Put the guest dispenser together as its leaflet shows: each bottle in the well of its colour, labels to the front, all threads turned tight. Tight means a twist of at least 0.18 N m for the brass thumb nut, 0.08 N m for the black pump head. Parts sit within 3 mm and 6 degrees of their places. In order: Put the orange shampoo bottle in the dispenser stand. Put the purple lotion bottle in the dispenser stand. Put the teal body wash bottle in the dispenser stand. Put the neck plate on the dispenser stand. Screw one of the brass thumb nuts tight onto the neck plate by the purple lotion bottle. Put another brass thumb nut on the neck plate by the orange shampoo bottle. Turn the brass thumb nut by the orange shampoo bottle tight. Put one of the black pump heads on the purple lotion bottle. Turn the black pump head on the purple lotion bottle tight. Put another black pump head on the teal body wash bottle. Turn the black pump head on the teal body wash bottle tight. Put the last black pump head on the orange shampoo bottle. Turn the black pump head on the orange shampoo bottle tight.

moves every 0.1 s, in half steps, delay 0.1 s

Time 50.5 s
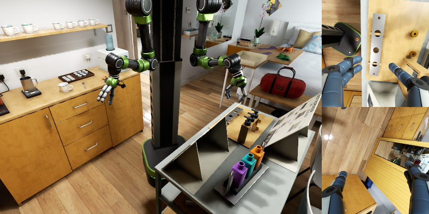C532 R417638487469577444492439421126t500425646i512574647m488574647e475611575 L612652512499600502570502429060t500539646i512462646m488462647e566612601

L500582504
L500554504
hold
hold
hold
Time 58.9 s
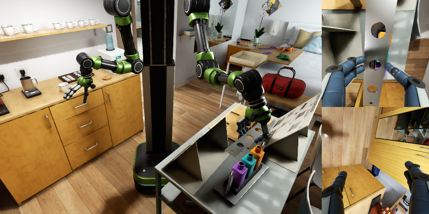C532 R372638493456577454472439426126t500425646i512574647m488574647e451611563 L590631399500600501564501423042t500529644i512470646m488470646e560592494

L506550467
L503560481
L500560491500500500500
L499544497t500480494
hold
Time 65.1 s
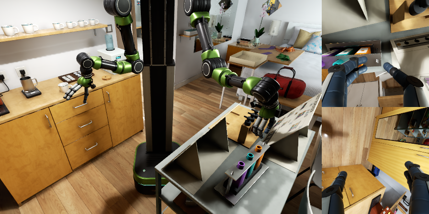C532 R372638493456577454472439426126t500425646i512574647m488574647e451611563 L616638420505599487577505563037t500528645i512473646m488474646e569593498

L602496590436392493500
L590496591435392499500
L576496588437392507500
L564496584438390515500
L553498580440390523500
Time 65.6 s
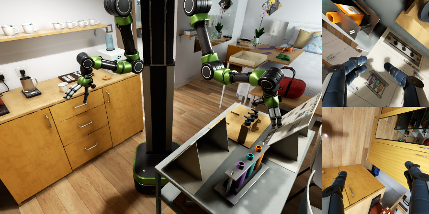C532 R372638493456577454472439426126t500425646i512574647m488574647e451611563 L635638437528586458516539591038t500528645i512473646m488473646e571603516

L545500578443390531500
L539500575446390537500
L536498573451390542500
L532498576455390546500
L528500579459392551500
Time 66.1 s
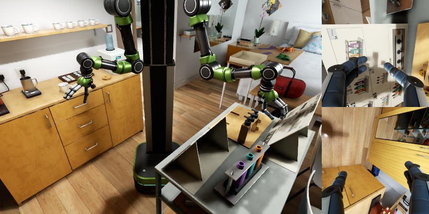C532 R372638493456577454472439426126t500425646i512574647m488574647e450611563 L645637451545577455445564554038t500528645i512473646m488473646e572606527

L527500582462392555500
L527500585467392557500
L528504592473390560500
L528510596479390561500
L526518604487390563500
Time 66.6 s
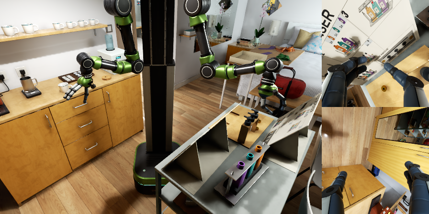C532 R372638493456577454472439426126t500425646i512574647m488574647e450611563 L651638468543585470410540482038t500528645i512473646m488473646e574607534

L523528610497392566500
L513540611507396567500
L504556611516398568500
L500570598517394557500
L502580578515388544500
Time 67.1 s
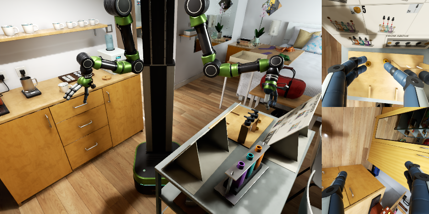C532 R372638493456577454472439426126t500425646i512574647m488574647e450611563 L654646489514599494437504422038t500528645i512473646m488473646e579606539

L505590555511384526500
L505594537507386513500
L504588522504400502500
L502572513502422496500
L501548507502450496500
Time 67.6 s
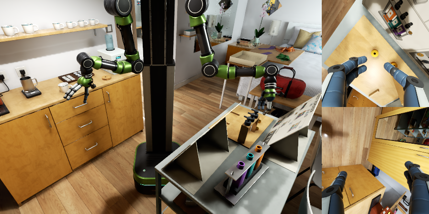C532 R372638493456577454472439426126t500425646i512574647m488574647e450611563 L655664499498600504506504400038t500528645i512473646m488473646e573609543

hold
hold
L499502502499498497500
hold
hold
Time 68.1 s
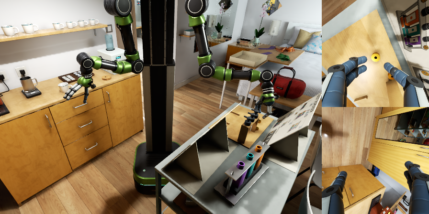C532 R372638493456577454472439426126t500425646i512574647m488574647e450611563 L655669499498600504522504403038t500528645i512473646m488473646e571609543

hold
L497522501501500498500
L497546501t500496500i500503500m500504500
L497566501t500489500i500511500m500511500
L497568501t500497500i500502500m500501500
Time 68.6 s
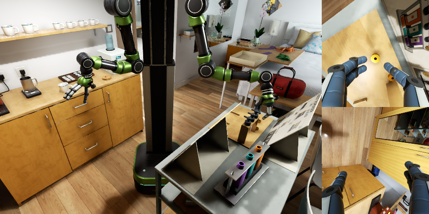C532 R372638493456577454472439426126t500425646i512574647m488574647e450611563 L655673499499600504522504403034t500526646i512474646m488475647e571609543

L499550502t500492498i500506499m500506499
Lt500497500i500503500m500503500
Lt500496500m500505500
Lt500501500i500499500m500500501
Lt500490496i500507498m500508497
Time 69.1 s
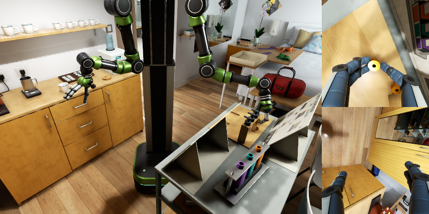C532 R372638493456577454472439426126t500425646i512574647m488574647e450611563 L655681499499600504522504403021t500519645i512480647m488481647e572609543

Lt500480491i500515495m500515494
Lt500476488i500519493m500519492
hold
Lt500478490i500520492m500520492
L497498501i500521492
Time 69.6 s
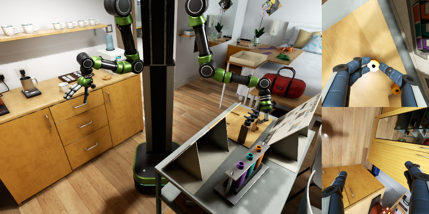C532 R372638493456577454472439426126t500425646i512574647m488574647e450611563 L655681499499600504522504403017t500515643i512481646m488482646e571609543

Lt500478489i500521491m500521491
hold
hold
hold
L499470502
L499440502500498500500
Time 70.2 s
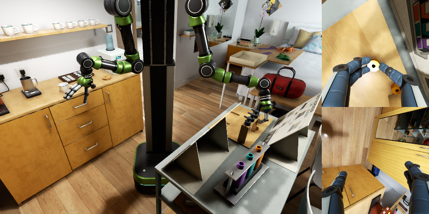C532 R372638493456577454472439426126t500425646i512574647m488574647e450611563 L655681499499600504522504403016t500516643i512482646m488482646e571609543

L499396502500494500500
L497362501498492499500
L496338495498490499500
L490330490497490501500
L482336474497492501500t500478490
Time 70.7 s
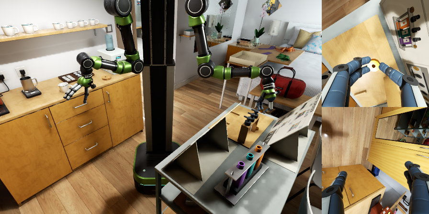C532 R372638493456577454472439426126t500425646i512574647m488574647e450611563 L655655498500600503527503404016t500516643i512482646m488482646e570610543

L472348458497496501500
L462370439497502501500
L451392422497506501500
L437416401497512501500
L427436382497516501500
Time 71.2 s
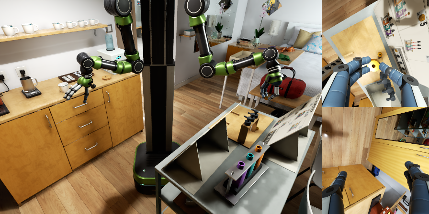C532 R372638493456577454472439426126t500425646i512574647m488574647e450611563 L647630486500600501526501403016t500516643i512482646m488482646e573608538

L417458366497522501500
L412476354499524502500
L408488349500526500500
L407494346502526501500
L405496347502524501500
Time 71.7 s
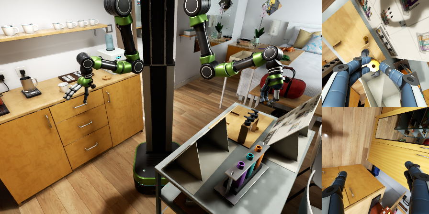C532 R372638493456577454472439426126t500425646i512574647m488574647e450611563 L631625457500600502510502401016t500516643i512482646m488482646e573606527

L405498346502522501500t500479491
L405498346500520500500
L406502348501520498500
L409506352501518498500
L413512361501514498500
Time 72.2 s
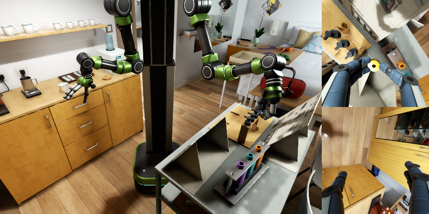C532 R372638493456577454472439426126t500425646i512574647m488574647e450611563 L613625426501600504496504400017t500516644i512482646m488483646e572600511

L429520387500510500500i500519492m500519492
L448526418500506500500
L470520455
L485512481
Lt500480491
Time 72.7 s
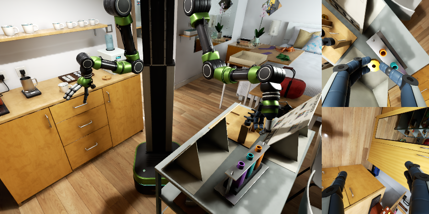C532 R372638493456577454472439426126t500425646i512574647m488574647e451611563 L603629410501600505491505401017t500516644i512482646m488483646e570595501

hold
hold
hold
hold
B505495500
B514486500
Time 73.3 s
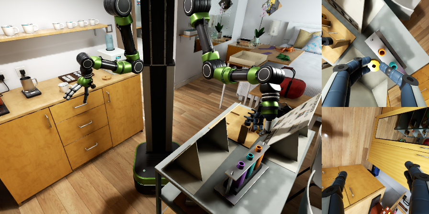C532 R372638493456577454472439426126t500425646i512574647m488574647e450611563 L602630409501600504491504400017t500516644i512482646m488483646e569595500

B524475500
B532467500
B539461499
B542457499
B542456499
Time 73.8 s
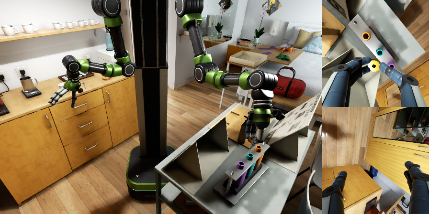C532 R353638475456577454472439426126t500425646i512574647m488574647e432611545 L583630390501600505491505401017t500516644i512482646m488483646e551595482

B540459500
B535464500
B528471500
B519480499
B510491499
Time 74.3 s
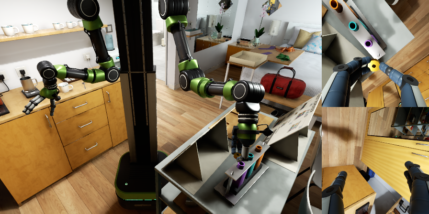C532 R335639457456577454471439426126t500425646i512574647m488574647e415611528 L565630373501600505491505401017t500516644i512482646m488483646e533595465

hold
hold
hold
hold
hold
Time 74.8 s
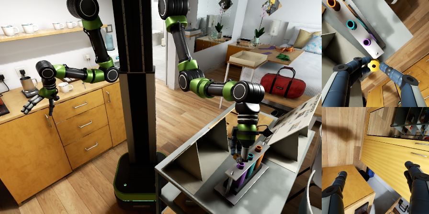C532 R336638458455577454472439426126t500425646i512574647m488574647e414611527 L567630373501600504491504401017t500516644i512482646m488483646e533595464

hold
hold
hold
hold
hold
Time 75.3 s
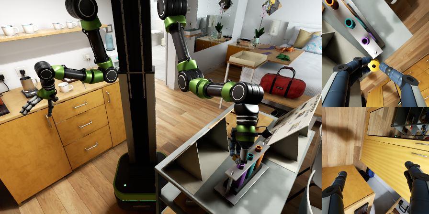C532 R336638457456577454472439426126t500425646i512574647m488574647e414611527 L566630372501600505491505401017t500516644i512482646m488483646e533595464

hold
hold
hold
L499520502
L502540501
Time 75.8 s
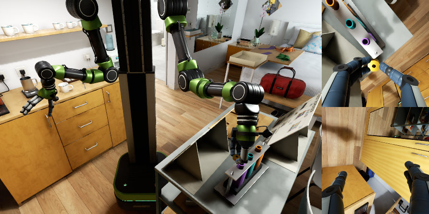C532 R336638457456577454472439426126t500425646i512574647m488574647e414611527 L566630372501600504491505401017t500516644i512482646m488483646e533595464

L502542501
hold
hold
hold
hold
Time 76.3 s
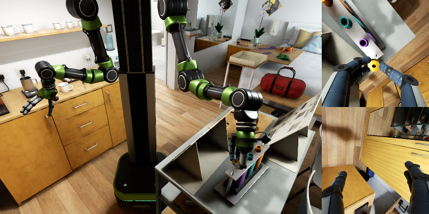C532 R336638457456577454472439426126t500425646i512574647m488574647e414611527 L566636372501600505491505401017t500516644i512482646m488483646e533595465

hold
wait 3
L499514502499500497500
L499528502
L499540502
L498542504499500497500
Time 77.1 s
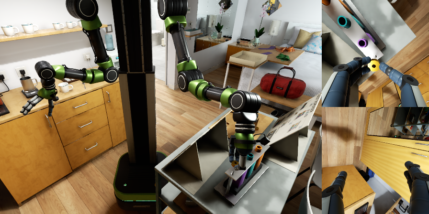C532 R336638457456577454472439426126t500425646i512574647m488574647e414611527 L566639372502600504491505401017t500516644i512482646m488483646e532596465

L498532504
hold
hold
hold
hold
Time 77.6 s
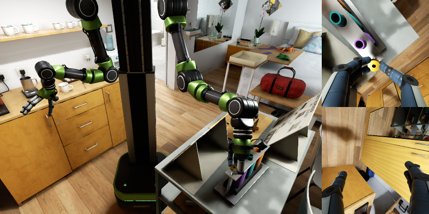C532 R336638457456577454472439426126t500425646i512574647m488574647e414611527 L566644372503600504491504401017t500516644i512482646m488483646e532597466

hold
L499500502
L499502502
L499506502
L501508503
L501512503
L501512503
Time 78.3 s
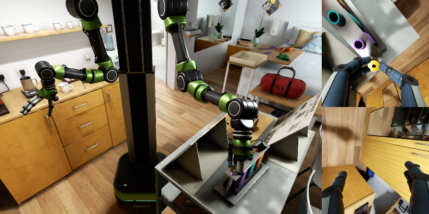C532 R336638457456577454472439426126t500425646i512574647m488574647e414611527 L566645372503600504491504401017t500516644i512482646m488483646e532597466

L499514502
L499514502
L499514502
L499510502
L499506502500500500500
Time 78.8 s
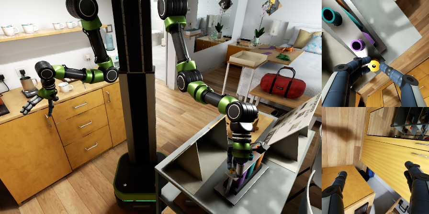C532 R336638457456577454472439426126t500425646i512574647m488574647e414611527 L566648372503600504491504401017t500516644i512482645m488483646e532597466

hold
hold
L499500502500508500500
L498502504500544500500
L495502504500588500500
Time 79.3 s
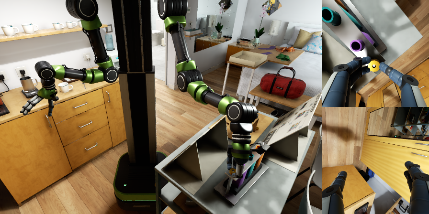C532 R336638457456577454472439426126t500425646i512574647m488574647e414611527 L566648372503600504485505401016t500516644i512482645m488483645e532596466

L495502504500622500500
L495502504499640502500
L495502504499646502500i500520491
L497502505500648504500
L497500505500650504500
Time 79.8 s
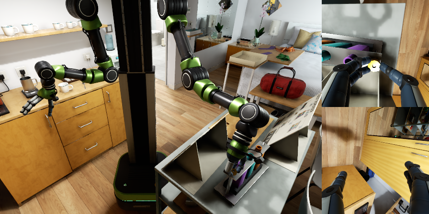C532 R335638457456577454472439426126t500425646i512574647m488574647e414611527 L566649372507600501414506450016t500516644i512483645m488484645e539589458

L497500505502642505500t500484494i500515495m500514495
L500500504502606510500t500495499i500505499m500505499
L500498504504554514500t500501500i500499500m500499500
L501498503505478512500t500502500i500498500m500498500
L501500503503414506500t500502499i500497500m500497500
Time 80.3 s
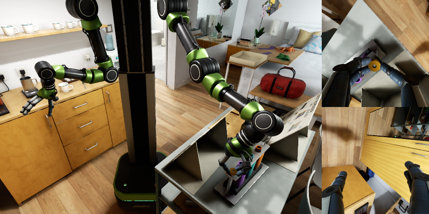C532 R336638457456577454472439426126t500425646i512574647m488574647e414611527 L566649373501600499400501506020t500519645i512481645m488482646e544576448

L501500503501368503500i500498500
L498496504500348500500i500499500
L497494505499340502500t500498500
L496494503497340501500t500498500i500501500
L497496501497338501500
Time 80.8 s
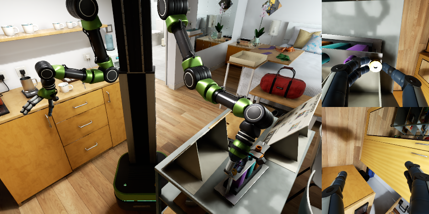C532 R336638457456577454472439426126t500425646i512574647m488574647e414611527 L566649373500600502439502421025t500522644i512480645m488480646e537593463

L498498499496346498500t500502501i500501501m500502501
L498498499496388500500t500502501i500502501
L498498499496446500500t500499500i500499500m500500501
L497496501498524499500t500488497i500507498m500507498
L498498504498588499500t500479492i500514495m500514495
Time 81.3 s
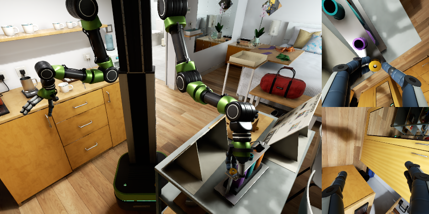C532 R336638457456577454472439426126t500425646i512574647m488574647e414611527 L566649373499600501498501400022t500520645i512481646m488482646e531598469

L499498502498632499500t500500501i500499501m500501500
L498498504499652502500t500494498i500502500m500504499
L498498504498660504500t500488495i500507498m500508497
L496498503498662504500t500486494i500509497m500510497
L496498503498662504500t500487495
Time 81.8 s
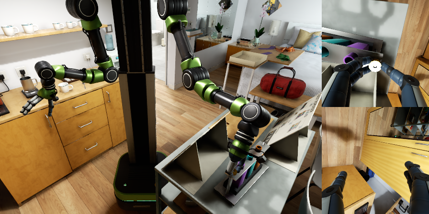C532 R336638457456577454472439426126t500425646i512574647m488574647e414611527 L566649373502600501417502444017t500518644i512484645m488485646e540588458

L496496503499648506500t500491497i500506498m500507498
L496496503500566504500t500497499i500502499m500502499
L499496502500472504500t500501500i500499500m500499500
L499498502499396502500t500502500i500498500m500498500
L498496504499358502500t500503500i500497500m500497500
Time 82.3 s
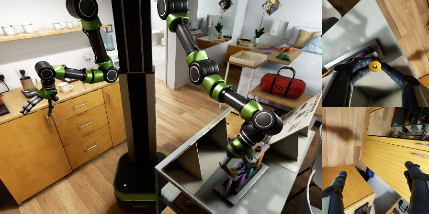C532 R336638457456577454472439426126t500425646i512574647m488574647e414611527 L566649373501600501404501473021t500521644i512483645m488483646e543582453

L496496503499344502500m500498500
L496496503497340501500
L496496503497338501500
L497496501496346500500t500498501i500502501m500501501
L496496498496388500500t500501501i500498501m500499501
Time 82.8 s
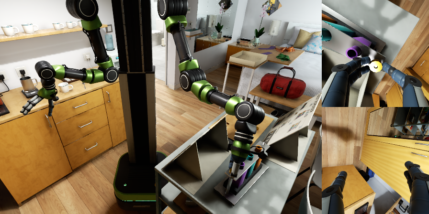C532 R336638457456577454472439426126t500425646i512574647m488574647e414611527 L566649373500600502479502402025t500523645i512481646m488481646e533597467

L496496498496446500500t500494499i500503500m500504499
L497498501498524499500t500484494i500512496m500513495
L498500504500588500500t500476489i500519493m500520492
L499498502500632500500t500482492i500515495m500514495
L499498502497652501500t500485494i500511496m500511496
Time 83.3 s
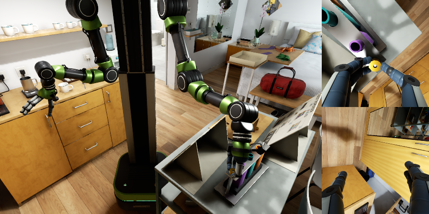C532 R336638457456577454472439426126t500425646i512574647m488574647e414611527 L566649373500600502467502406016t500518644i512484645m488486645e534596466

L498496504496660503500m500510497
L498496504497662505500t500486495
L499496502497664505500
L496496503499656506500
L496496503499614506500i500510497
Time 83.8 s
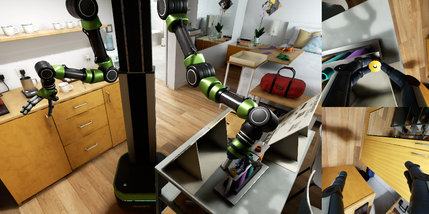C532 R336638457456577454472439426126t500425646i512574647m488574647e414611527 L566649373502600500401502485017t500519644i512484645m488485645e543580451

L496496503500566504500t500487495m500510497
L496496503
Lt500487496i500510497m500509497
hold
Lt500488496i500509497
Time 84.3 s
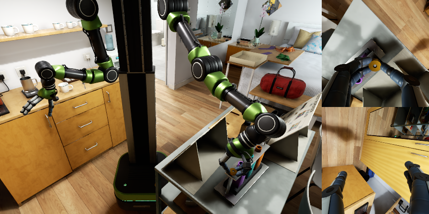C532 R336638457456577454472439426126t500425646i512574647m488574647e414611527 L566649373500600500401500513017t500518644i512484646m488485646e545573446

Lt500491497i500507498m500507498
Lt500497499i500503499m500502499
Lt500501500i500499500m500499500
Lt500502500i500498500m500498500
Lt500503500i500497500m500498500
Li500498500
Lt500501500m500499500
Lt500499500
L499498502500492500500
L499498502500452500500
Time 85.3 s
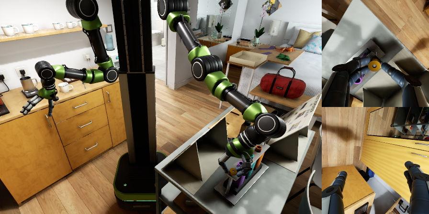C532 R336638457456577454472439426126t500425646i512574647m488574647e414611527 L566649373500600500401500513024t500521644i512480646m488481646e545573446

L499498502501404498500
L499500502500366500500
L496498503500348500500
L496496503497342501500
L496496503497340501500
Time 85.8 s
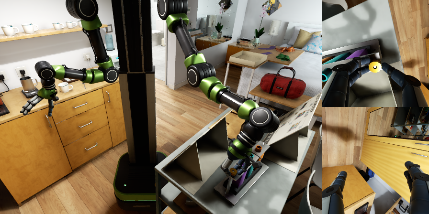C532 R336638457456577454472439426126t500425646i512574647m488574647e414611527 L566649373501600502417502445024t500521645i512480646m488481646e539589460

L496496503497338501500
L497496501496346498500t500502501i500503501m500502501
L498496499496388498500t500495499i500504499m500504499
L498498499496446498500t500485495i500511496m500511496
L497498501497524501500t500475489i500518492m500518492
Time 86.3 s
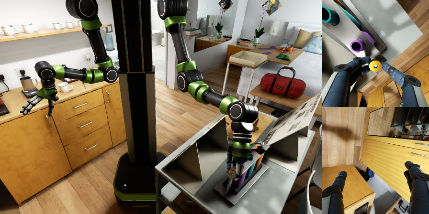C532 R336638457456577454472439426126t500425646i512574647m488574647e414611527 L566649373500600501499501400021t500521645i512482646m488483646e531598468

L496498503498588499500t500483493i500514495m500513495
L498498504499632502500t500487495i500511496m500510497
L498496504497652501500i500510497
L498496504498660504500
L496496503498662504500m500509497
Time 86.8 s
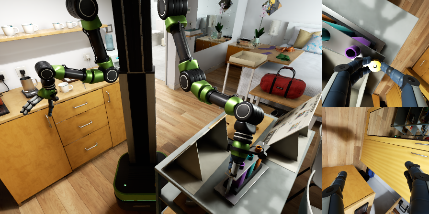C532 R336638457456577454472439426126t500425646i512574647m488574647e414611527 L566649373501600502440502420017t500518644i512484645m488485645e538592462

L496496503498664504500
L496496503499648506500t500491497i500507498m500507498
L496496503499566506500t500497499i500502499m500502499
L497496501500472504500t500501500i500499500m500499500
L497498501499396502500t500502500i500498500m500498500
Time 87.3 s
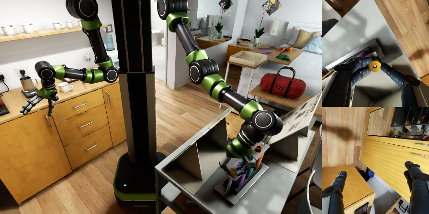C532 R336638457456577454472439426126t500425646i512574647m488574647e414611527 L566649373501600500400501493018t500519644i512483646m488484646e544579451

L499498502500358500500t500502500i500497500m500498500
L496496503499344502500
L496496503497340501500
L495496502497338501500
L497496501496346500500t500499501i500502501m500501501
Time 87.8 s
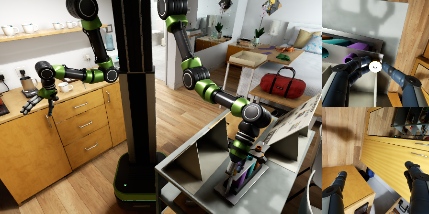C532 R336638457456577454472439426126t500425646i512574647m488574647e414611527 L566649373500600502448502415024t500522644i512480646m488482646e535595465

L496496498496388500500t500498500i500502500m500501500
L498496499496446500500t500487496i500510497m500510497
L497498501498524499500t500476490i500518493m500519493
L498500504498588499500t500477490i500519493m500519493
L498498504500630500500t500480491i500517494m500516494
